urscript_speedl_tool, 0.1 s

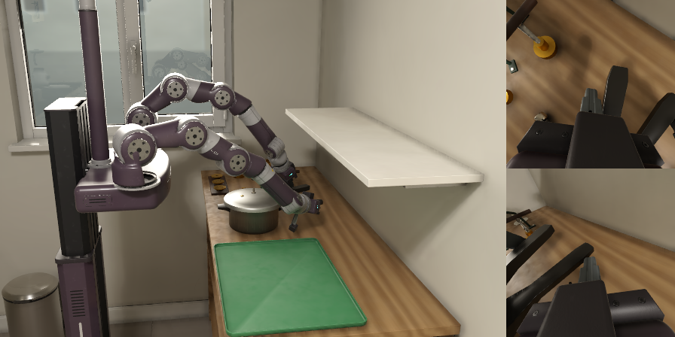R 237 665 1684, 49 38 79, 85 0 -53, 0. L 151 646 1827, 32 86 39, 59 14 -80, 0. Base. Camera 1601, 0 29 96, 100 0 0

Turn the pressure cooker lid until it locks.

speedl(in_tool([-0.001, -0.005, 0.004, 0.00, 0.00, 0.00]), a=5) # right
rq_move(254) # right
speedl(in_tool([0.015, 0.054, -0.005, -0.14, 0.03, 0.26]), a=5) # left
rq_move(255) # left
set_base([0.000, 0.000, 0.00])
